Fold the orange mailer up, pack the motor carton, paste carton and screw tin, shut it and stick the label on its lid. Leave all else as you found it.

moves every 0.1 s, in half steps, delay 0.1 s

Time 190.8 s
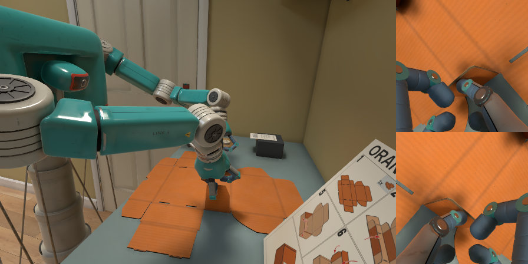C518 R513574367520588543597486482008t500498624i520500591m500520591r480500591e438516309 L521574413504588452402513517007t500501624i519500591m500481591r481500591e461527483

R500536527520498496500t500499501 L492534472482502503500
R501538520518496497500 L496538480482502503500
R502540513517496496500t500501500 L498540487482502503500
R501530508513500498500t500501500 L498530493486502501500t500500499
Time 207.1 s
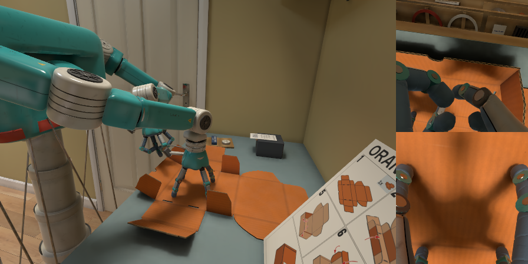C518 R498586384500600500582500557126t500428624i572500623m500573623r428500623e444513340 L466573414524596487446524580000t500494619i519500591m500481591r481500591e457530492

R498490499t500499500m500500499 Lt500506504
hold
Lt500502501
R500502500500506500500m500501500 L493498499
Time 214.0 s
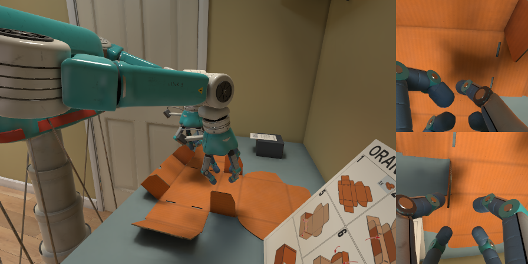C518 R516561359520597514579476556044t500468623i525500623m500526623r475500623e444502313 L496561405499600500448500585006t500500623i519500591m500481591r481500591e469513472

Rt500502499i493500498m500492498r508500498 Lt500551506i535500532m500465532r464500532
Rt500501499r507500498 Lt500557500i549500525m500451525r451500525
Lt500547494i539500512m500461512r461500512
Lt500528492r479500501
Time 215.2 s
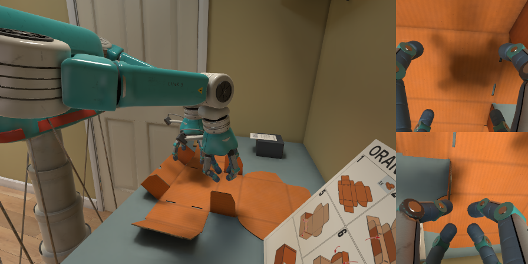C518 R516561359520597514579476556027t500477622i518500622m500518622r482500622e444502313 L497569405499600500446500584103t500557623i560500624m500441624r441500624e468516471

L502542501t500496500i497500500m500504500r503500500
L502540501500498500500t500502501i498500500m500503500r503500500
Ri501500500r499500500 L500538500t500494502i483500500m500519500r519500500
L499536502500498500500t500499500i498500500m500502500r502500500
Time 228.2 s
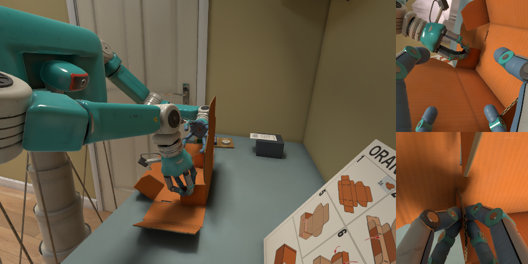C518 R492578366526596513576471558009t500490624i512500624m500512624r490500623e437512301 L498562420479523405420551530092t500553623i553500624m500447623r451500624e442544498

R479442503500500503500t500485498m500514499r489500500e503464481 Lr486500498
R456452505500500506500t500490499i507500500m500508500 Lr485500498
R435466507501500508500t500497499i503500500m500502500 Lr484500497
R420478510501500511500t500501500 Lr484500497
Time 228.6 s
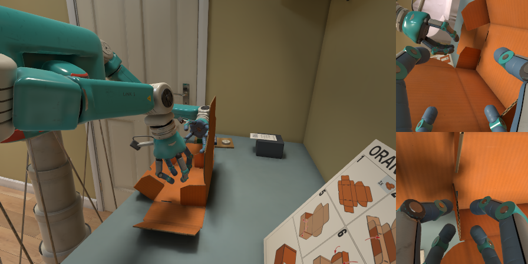C518 R485567367524596514576473558033t500477623i521500623m500523623r480500623e437506298 L498562420479523405420551530092t500553623i553500624m500447623r450500624e442544498

R414484510501500511500m500498500 Lr484500497
R420488510501500511500t500501500 Lr483500497
R452492506
R485496503
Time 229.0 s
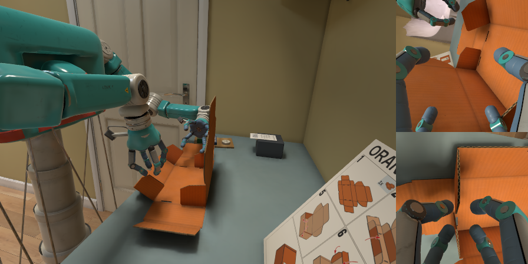C518 R468564369516598515578478558030t500478623i522500623m500521623r479500623e435506294 L498561420479523405420551530092t500553623i553500624m500447623r449500623e442544498

Lr483500497
hold
R502502501 Lr482500496
R499516502
R499530502 Lr482500496
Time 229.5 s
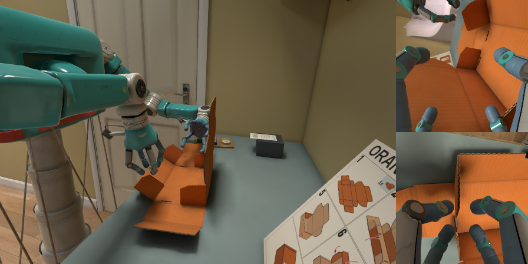C518 R467564369516598515579478558029t500479623i522500623m500521623r479500623e435506294 L498561420479523405420551530092t500553623i553500624m500447623r449500624e442544498

R497536500
R497536500 Lr482500496
R500522500 Lr481500496
hold
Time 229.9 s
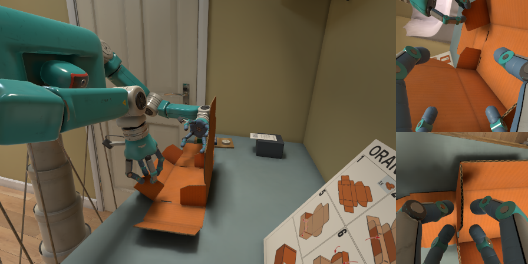C518 R467571369516598515578478558029t500479623i522500623m500521623r479500623e433510294 L498561420479523405420551530092t500553623i553500624m500447623r448500623e442544498

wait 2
Rt500504500i495500500m500496500r504500500
Lr480500496
Rt500504500i495500500m500496500
Rt500504500i494500500m500495500r504500500 Lr480500495
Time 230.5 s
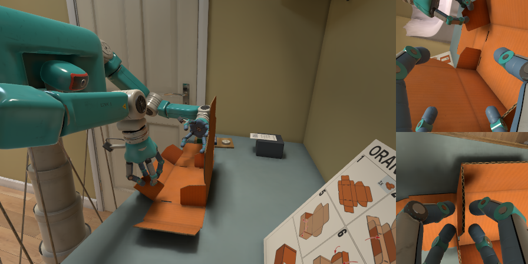C518 R467572369516598515578478558024t500481623i519500623m500519623r481500623e433511294 L498561420479523405420551530092t500553623i553500624m500447623r448500624e442544498

Rt500504500i495500500m500495500r504500500
Rt500504500i494500500m500495500r504500500
Rt500504500i494500500m500495500r504500500
Rt500504500i494500500m500495500r504500500
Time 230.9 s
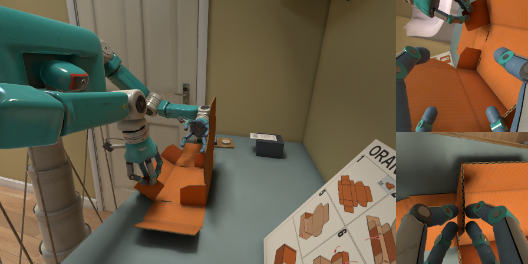C518 R467572369516598515578478558015t500486623i513500624m500514623r485500623e433511294 L498561420479523405420551530092t500553623i553500624m500447623r448500623e441544498

Rt500504500i494500499m500495500r504500500
Rt500504500i493500499m500495500r505500500
Rt500501500i499500499m500495500r500500499
Rt500499500m500494500r499500500
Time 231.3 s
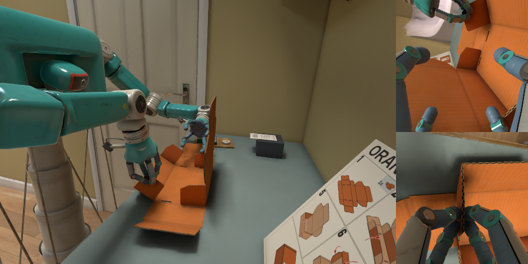C518 R467572369516598515578478558006t500490623i509500624m500509624r488500624e433511294 L498561420479523405420551530092t500553623i553500624m500447623r447500623e441544498

Rt500505497i491500495m500493496r507500496
Rt500512494i482500490m500485490r517500491
Rt500517490i474500483m500478483r525500485
Rt500516490i475500483m500477483r524500485
hold
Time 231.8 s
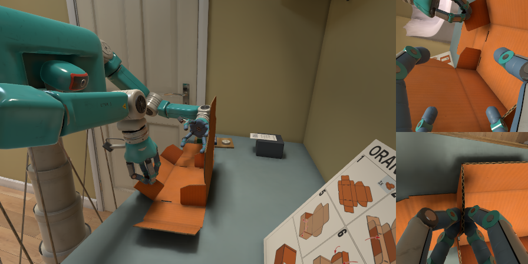C518 R467572369516598515579479558001t500492622i507500623m500506623r490500623e433511294 L498561420479523405420551530092t500553623i553500624m500447623r448500623e442544498

Lr480500495
hold
Rm500477483
hold
R503500500502500501500
R508502499
R517504499502500504500 L501508498
R530506496502500507500
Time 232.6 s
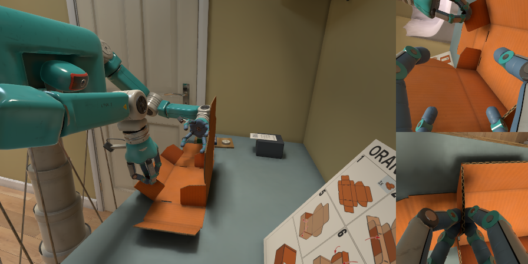C518 R467572369516598515579479558001t500492622i507500623m500506623r490500623e433511295 L498561420479523405420551530092t500553623i553500624m500447623r447500623e442544498

R538510496501500508500
R542516494501500508500
R541522493501500508500
R538526493501500508500t500512492m500476481
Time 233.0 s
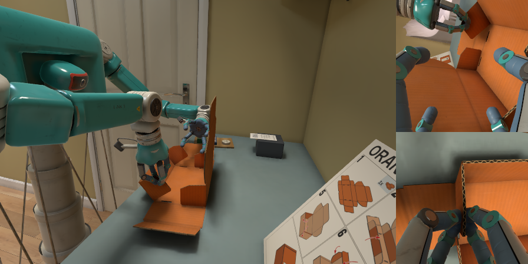C518 R474573369509598516580483557000t500493621i507500623m500507623r491500623e435511297 L498561420479523405420551530092t500553623i553500624m500447623r447500623e442544498

R535532493502498507500
R531536495500498506500
R521532494 L500512503500500494500r482500496
R510522495500500500500t500511494r522500484 L495516503497500482500
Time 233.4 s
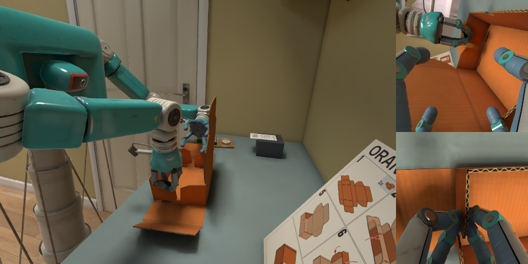C518 R481578368503598517581487558000t500494621i507500623m500507623r491500623e437512302 L498561420479523405420551530092t500553623i553500624m500447623r447500623e442544498

L492518503495500475500
L490520502497500473500
L494520500499500480500
hold
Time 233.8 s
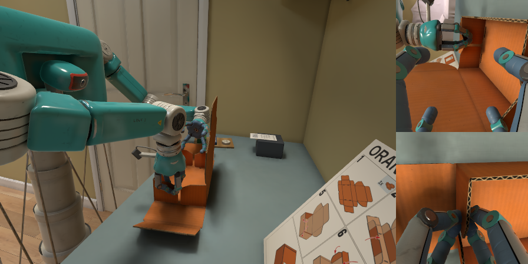C518 R482579368502598517581488557000t500494621i507500623m500507623r491500623e437513303 L496563420483524404430566529092t500553623i553500624m500447623r448500623e438547499

hold
L504510501500498503500
hold
hold
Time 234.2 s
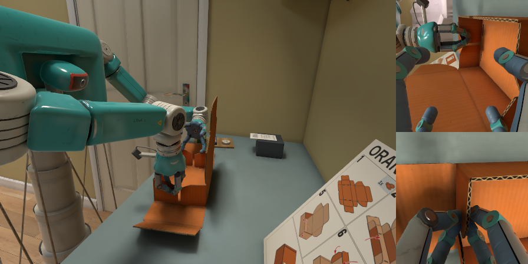C518 R482579368502598517581488557000t500494621i507500623m500507623r491500623e437513303 L495563420485524404434569528092t500553623i553500624m500447623r448500623e437547500

Rt500510495i475501483m501475480r522501484 Lr480500496
R498506499t500505498i487501493m501486492r512501493 Lr480500495
R498500499t500500499i499500500m500499500r501500500 Lr479500495
R500498500t500498500i501500500m500501500r498500500
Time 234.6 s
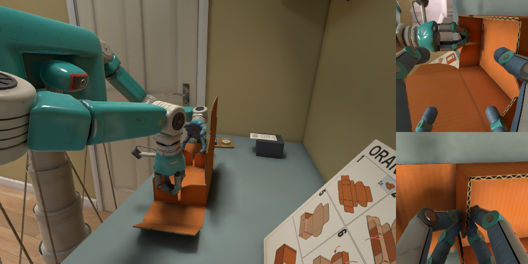C518 R482579368502598517581488558001t500493621i508500623m500508623r491500623e437513303 L495563420485524404434569528092t500553623i553500624m500447623r448500624e437548500

R501500498t500497500i502500500m500503500r497500500
Rt500497500i503500499m500504499r496500500
Rt500491501i510500499m500510499r491500500
R501486498t500488501i512500499m500512499r489500500 Lt500501500
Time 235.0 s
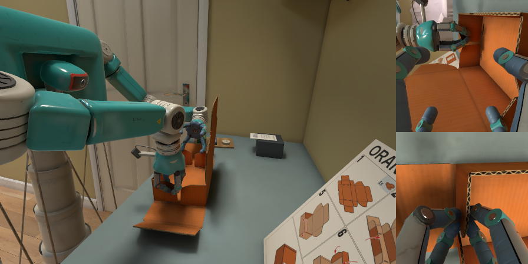C518 R482579368503598517581488558008t500490621i511500624m500511623r488500623e437513303 L495563420485524404434569528092t500552623i553500624m500447623r448500623e437548500

R501460498t500490502m500509500r493500500e507474492 Lr478500495
R502440501t500496501i505500500m500504500
R502436501i501500501
R503450500i499500500 L502512501500500503500t500502500
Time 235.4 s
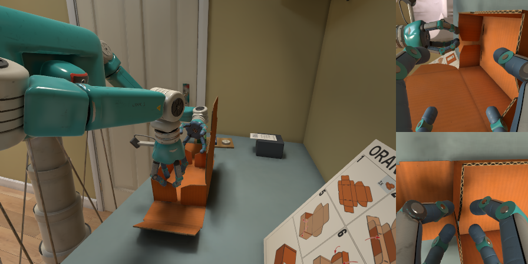C518 R482569368503598517581487558028t500479623i521500623m500520623r480500623e438508301 L495563420485524404433569528092t500552623i553500624m500447623r447500624e437547500

R503478500i499500500
R502494501
hold
hold
R498512456514500496500t500504500i495500500m500496500r504500500
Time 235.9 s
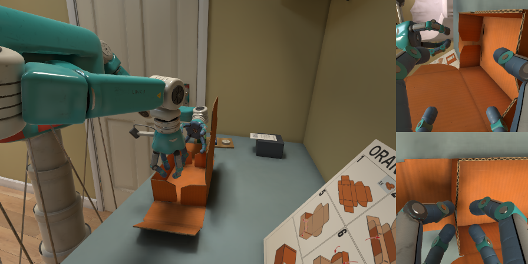C518 R482565368503598517581487558027t500480623i520500623m500520623r480500623e438505300 L495563420485524404433569528092t500552623i553500624m500447623r447500624e437547500

R497522412528500492500 Lr480500494
R495526393535498490500t500504500i495500500m500496500r504500500 Lt500503499
R496526398535498490500t500504500i496500500m500495500r504500500
R497526402533498489500t500502499i496500498m500496498r504500498
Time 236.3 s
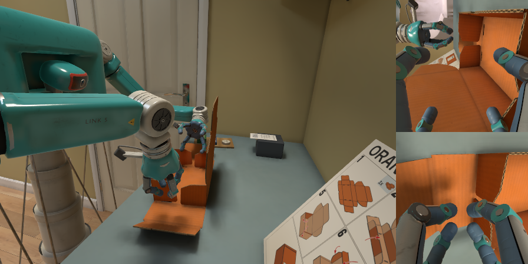C518 R481569350509593537579471554019t500484623i516500623m500517623r484500623e426510284 L495563420485524404433569528092t500552623i553500624m500447623r447500623e437547500

R497526402533498489500t500508496i488500494m500488494r512500494e418524442
R498526411533500489500t500502500i497500499m500497499r503500499e430522458 Lt500503500
R499528425530500489500t500506497i490500495m500491496r509500496 Lr481500495
R501546450522498493500t500509495i486500492m500486492r513500492
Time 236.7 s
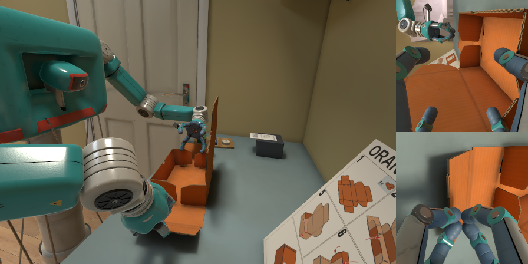C518 R480575330516580558575452545007t500489621i509500620m500509620r491500620e409515272 L495563420485524404433569528092t500553623i553500624m500447623r447500623e437548500

R501562477514498496500t500499501i501500501m500501501r498500501 L503514503r481500496
R504552511511498499500t500498502i503500502r497500502
R507530532511498499500t500496502i504500502m500504502r495500503
R506512527t500497502i505500503m500504503r495500503 Lt500503500
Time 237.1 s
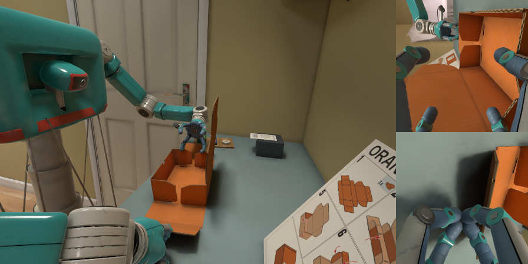C518 R480586328517572568573445540007t500489622i508500621m500510621r491500620e404524274 L495563420485524404433569528092t500553623i553500624m500447623r447500623e437548500

hold
Rm500503502 Lr482500496
Rm500502501
R502498504t500496500i505500500m500506500r496500500 Lt500503500
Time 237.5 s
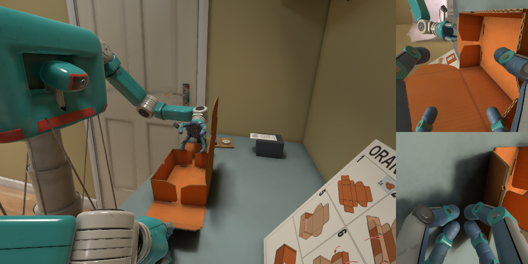C518 R480587330517570569573444539013t500487623i512500623m500513623r487500623e405527276 L495563420485524404433569528092t500553623i553500624m500447623r447500623e437548500

R503494515506500500500t500488500i513500500m500516500r488500500
R504486530511500499500t500483500i517500500m500523499r483500500
R505478536511500499500m500523499
R505472536510498498500i509500500m500518498
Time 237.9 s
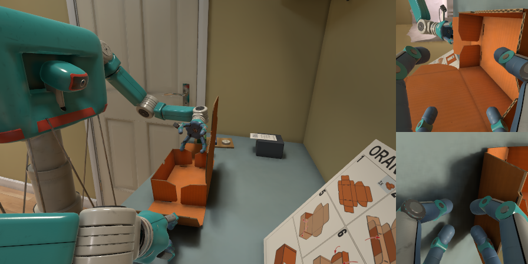C518 R481585334518567572573442536040t500474623i524500623m500527623r476500623e405528276 L495563420485524404433569528092t500553623i553500624m500447623r447500623e437547500

R505466534m500512499
R507462532
R508462531499500502500m500504501 Lr483500497
R507464532496500502500m500502501e518476497
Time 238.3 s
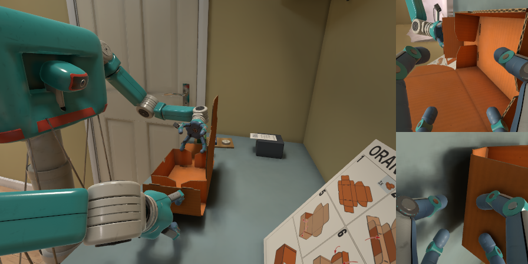C518 R482577342518564575572440535055t500469623i530500623m500538621r469500623e406527277 L495563420485524404433569528092t500553623i553500624m500447623r446500623e437547500

R505470534m500500502e520476499
R505474536496500502500m500498502e520482504
R507478538494500500500m500497502
R507480541494500500500m500496501 Lr485500496
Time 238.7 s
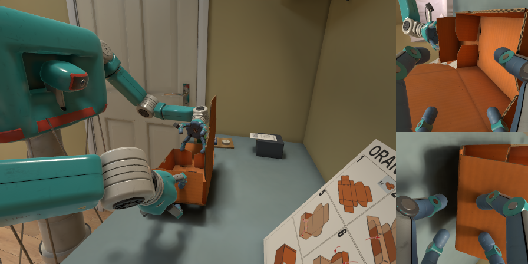C518 R483571349517567572573442536054t500469623i530500623m500537623r469500623e411522277 L496563420485524404433569528092t500553623i553500624m500447623r446500624e437547500

R506484542m500496501 Lt500504500
R507486543500500500500m500496500
R507494543506500500500i502500501m500496500
R507500543511500499500 Lr485500497
